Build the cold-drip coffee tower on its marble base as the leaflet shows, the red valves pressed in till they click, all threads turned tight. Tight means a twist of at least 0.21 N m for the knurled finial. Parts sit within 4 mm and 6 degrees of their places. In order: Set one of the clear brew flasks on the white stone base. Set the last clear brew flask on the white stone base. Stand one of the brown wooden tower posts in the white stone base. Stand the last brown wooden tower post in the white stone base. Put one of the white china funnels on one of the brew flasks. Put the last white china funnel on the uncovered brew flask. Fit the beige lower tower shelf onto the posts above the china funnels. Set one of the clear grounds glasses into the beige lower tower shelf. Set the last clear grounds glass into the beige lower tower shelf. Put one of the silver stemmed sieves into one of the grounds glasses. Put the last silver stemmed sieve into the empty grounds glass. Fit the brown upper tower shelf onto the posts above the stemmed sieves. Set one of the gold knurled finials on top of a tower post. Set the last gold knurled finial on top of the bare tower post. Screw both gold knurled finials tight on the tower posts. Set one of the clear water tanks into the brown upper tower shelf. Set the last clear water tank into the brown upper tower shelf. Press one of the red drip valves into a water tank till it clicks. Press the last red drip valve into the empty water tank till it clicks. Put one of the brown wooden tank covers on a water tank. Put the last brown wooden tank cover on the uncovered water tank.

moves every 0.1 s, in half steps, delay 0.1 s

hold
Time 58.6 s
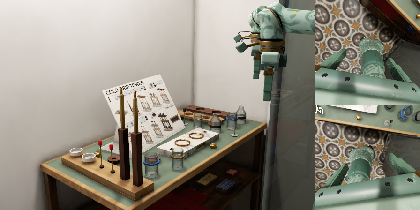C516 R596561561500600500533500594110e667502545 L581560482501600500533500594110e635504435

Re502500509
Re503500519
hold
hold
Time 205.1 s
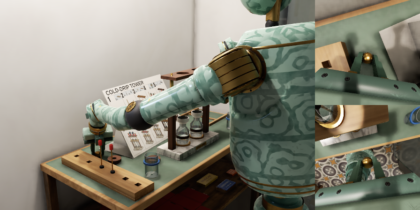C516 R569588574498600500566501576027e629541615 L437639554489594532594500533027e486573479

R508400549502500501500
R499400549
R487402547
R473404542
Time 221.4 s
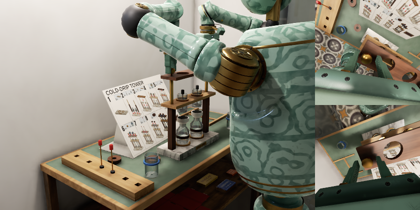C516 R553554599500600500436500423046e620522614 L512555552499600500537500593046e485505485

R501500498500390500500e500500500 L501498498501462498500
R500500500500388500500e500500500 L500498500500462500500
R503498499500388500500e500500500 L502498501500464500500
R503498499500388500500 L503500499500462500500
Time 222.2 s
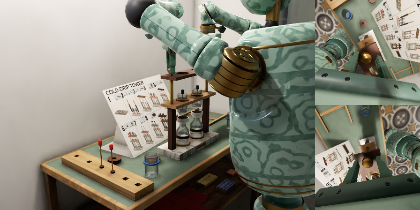C516 R553554599500600500580500440046e618526615 L512555552500600500482500598046e488498483

L501498498500492500500
hold
R503498499500500500460 L501500498500502500460
R503498499500500500460 L500500500500500500460
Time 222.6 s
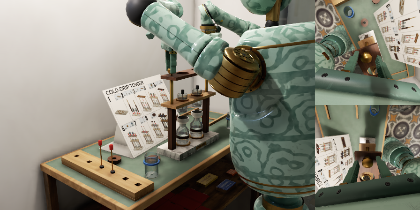C516 R553554599500600500590500457045e617528615 L512554552500600500475500597046e489497483

R501500498500500500469 L500500500500500500466
hold
R500500500500508500500 L501500498500508500500
R500500500500546500500 L501500498500544500500
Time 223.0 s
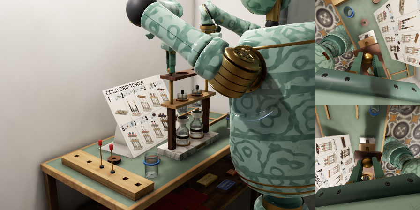C516 R553554599500600500590500456027e617528615 L512554552500600500476500597027e489497483

R500500500500586500500 L501500498501586503500
R501500498500606500500 L501500498501606503500
R501500498500610500500 L500500500499610502500e480552512
R501500498500610500500 L500502500499610502500
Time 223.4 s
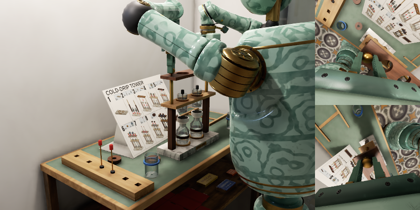C516 R553554599500600500548500412027e619524614 L512554552500600500536500593027e486502484

R500500500500610500500 L500502500499610502500
R501500498500608500500 L501502498499610502500
R500500500500610500500 L501502498499610502500e492546511
R500500500500610500500 L499502497499610502500
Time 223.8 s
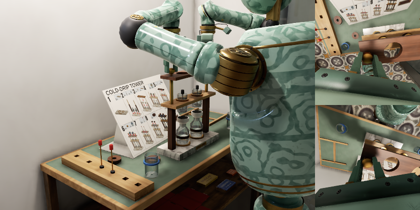C516 R553554599500600500470500405027e622517613 L512554552500600500592500538027e483512487

R501500498500610500500 L499502497499608502500e495552513
R501500498500610500500 L500504500499610502500e500540513
R501500498500610500500 L500504500501610503500e501520507
R500500500499610502500 L500504500501610503500e501504503
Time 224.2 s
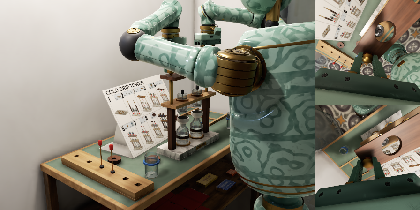C516 R553554599500600500410500456027e623511612 L512554552500600500592500460027e482522489

R500500500499610502500 L500504500501610503500e500498500
R500500500500608500500 L500504500501610503500e500498500
R498500499500610500500 L500504500501610503500e500500500
R498500499499610502500 L498504499501610503500e497504496
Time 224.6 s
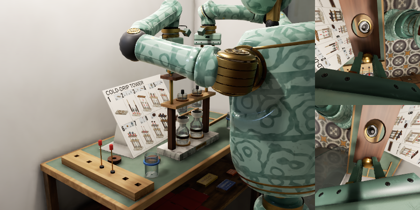C516 R553554599500600500406500534027e625505609 L512555552500600500535500406027e482522490

R500500500499610502500 L500504500502610501500e498506499
R500502500499610502500 L500504500502610501500e498506499
R500502500498610499500e501480489 L500504500502610501500e500504500
R501502498498610499500e500492496 L500504500502610501500e500506500
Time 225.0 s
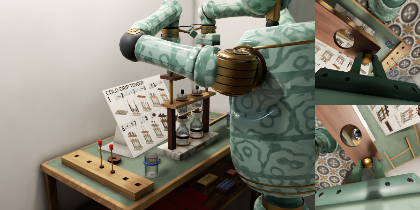C516 R553555599500600500460500591027e625498606 L512555552501600500456500410027e482522490

R501502498500610500500e499496497 L500504500502612501500e500506500
R501502498498610499500e500502500 L500504500502610501500e500504500
R498502499497610501500e499504502 L501504498502610501500e499504502
R498502499497610501500e499504502 L500504500501610503500e498502499
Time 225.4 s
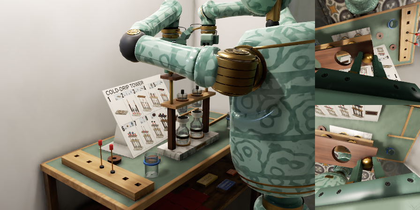C516 R553555599500600501538499592027e625497605 L512555552500600500405500469027e482523490

R501502498497610501500e501504503 L500504500501610503500e498500499
R501502498499610502500e502502501 L500504500501610503500e498500499
R499502497497610501500e501504503 L500504500501610503500e500506500
R498502499497608501500e501504503 L501504498499610502500
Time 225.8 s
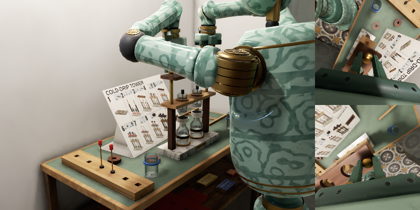C516 R553555599500600500596500526027e625497605 L512555552500600501417500556027e482523490

R498502499499608502500 L500504500499610502500
R501502498499610502500 L500504500499612502500
R501502498499602502500 L501504498499602502500
R500502500500566500500 L501504498500566500500
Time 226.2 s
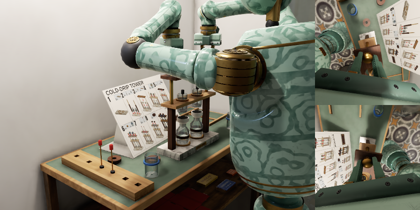C516 R553555599500600500591500459027e625494603 L512555552500600500473500596027e483528492

R500502500500526500500 L500504500500526500500
hold
hold
R500502500500498500519 L501504498500498500519
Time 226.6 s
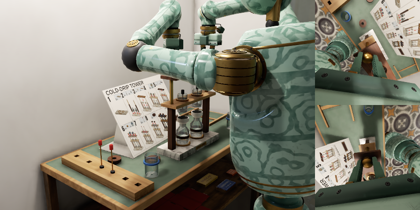C516 R553555599500600500581500441027e625491601 L512555552500600500493500600027e483531493

hold
L500502500
hold
R501498498500492500500 L503500499500492500500
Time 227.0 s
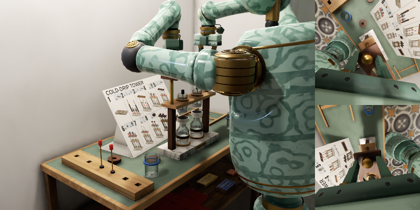C516 R553555599500600500581500441046e625491601 L512555552500600500493500600046e483531493

R501498498500458500500 L501500498500456500500
R500498500500420500500 L500498500500416500500
R500500500500400500500 L500496500500394500500
R500500500500396500500 L502498501501392498500
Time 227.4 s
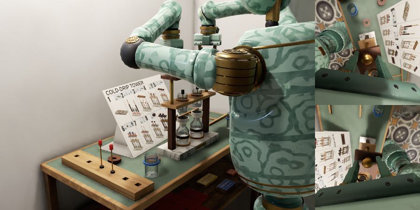C516 R553555599500600500597500477046e625494603 L512556552500600500454500589046e483528492

R501500498500396500500 L501498498501392498500
R501500498500396500500 L501498498501392498500e498464486
R501500498502398501500 L500498500501392498500
R500500500502398501500 L502498501501392498500
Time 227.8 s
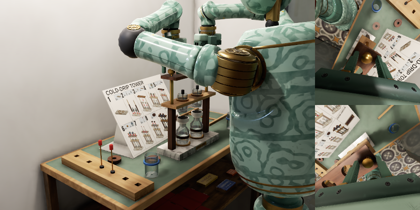C516 R553555599500600500586500550046e625501607 L512555552500600500404500528046e482519488

R500498500500396500500 L500498500501390498500
R503498499500396500500 L500498500501390498500
R501500498500396500500 L500498500499392497500
R501500498501396498500 L501498498499392497500
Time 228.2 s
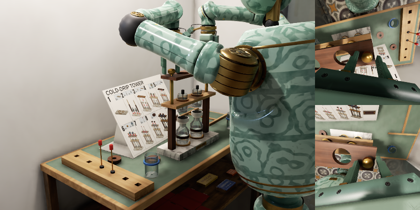C516 R553555599500600500528500596046e625507610 L512556552500600501413501450046e483510486

R500500500503398499500 L501498498501392498500
R501500498502398501500 L500498500500392500500
R501500498500398500500 L500496500498392499500e526450493
R503498499500398500500 L502496501499392497500
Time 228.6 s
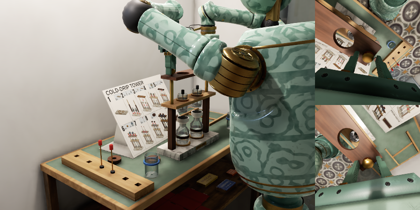C516 R553555599500600500454500589046e623513612 L512556552500600501475500403046e486501484

R500498500500396500500 L501498498501392498500
R500500500500396500500 L501498498501392498500e531456496
R501500498500396500500 L501498498499390497500e524468497
R503500499502398501500 L500498500499390497500e511488501
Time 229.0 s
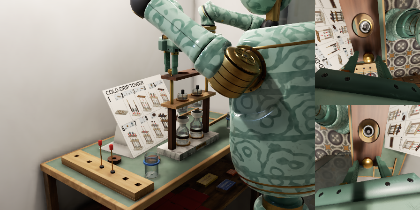C516 R553555599500600499403500523046e621520614 L512555552500600501561500421046e494490482

R500500500502398501500e494516503 L500500500499392497500e500500500
R499500497500396500500e496506500 L500500500501392498500e497504501
R501498498500396500500e498500499 L501498498501392498500e502498501
R503498499502396501500e500498500 L501498498499392497500e501498498
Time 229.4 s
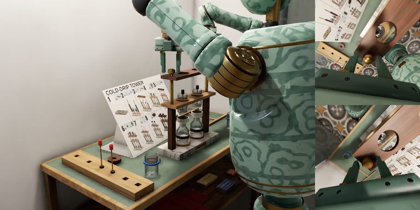C516 R553555599500600499409500458046e620523614 L512555552500600501598500478046e494490482

R502498501502398501500e500498500 L501498498499392497500e500500500
R500498500500398500500e498500499 L501500498499390497500e499502502
R498498499500396500500e500500500 L501500498501390498500e499502502
R501500498502396501500e500500500 L501498498501392498500e497502501
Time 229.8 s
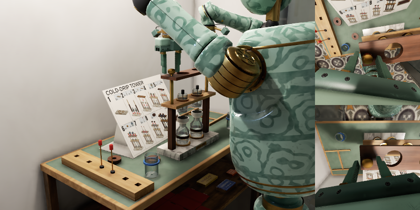C516 R553555599500600500462500407046e620523614 L512555552500600500584500555046e494490482

R501500498502396501500e502500501 L501498498499392497500e499502502
R501498498500398500500e502498501 L500498500499390497500e505496503
R500498500500398500500 L500500500501390498500e507492499
R500498500500396500500 L503498499501390498500
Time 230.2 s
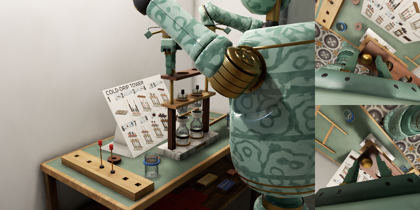C516 R553555599500600500536500407046e620522614 L512555552500600500519500598046e494490482

R501500498500396500500 L503498499501392498500
R503500499500404500500 L500498500501400498500
R501500498500440500500 L500498500501436498500
R501500498500478500500 L500498500500476500500
